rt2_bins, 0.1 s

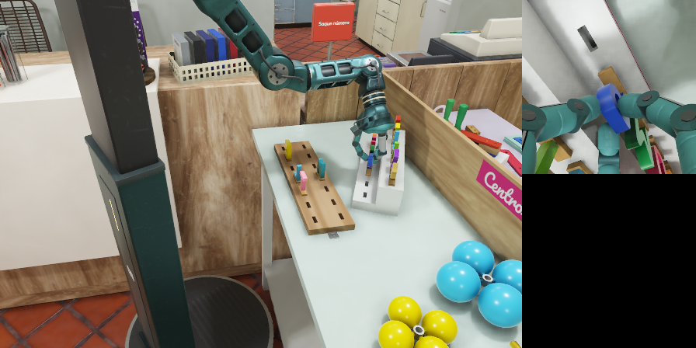R 499 -235 87, 6 -6 -100, 38 92 -3, 16, tips 0 -15 151, 15 9 152, -14 8 151. Base. Camera -312 -825 677, 48 67 -56, 81 -58 -1

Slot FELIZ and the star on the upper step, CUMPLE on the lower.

0 128 128 128 128 128 128 253 128 128 128 128 128 128 128 128 128 128 128 128
